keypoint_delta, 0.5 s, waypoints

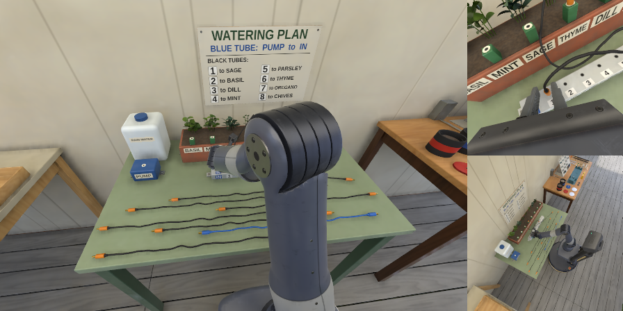R -22 533 569, 8 71 70, 99 1 -12, 25. Base. Head -6 41. Camera 609, 0 66 75, 100 0 0

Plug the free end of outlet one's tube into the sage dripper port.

R510440451480520472480520484 B500500500 E503501
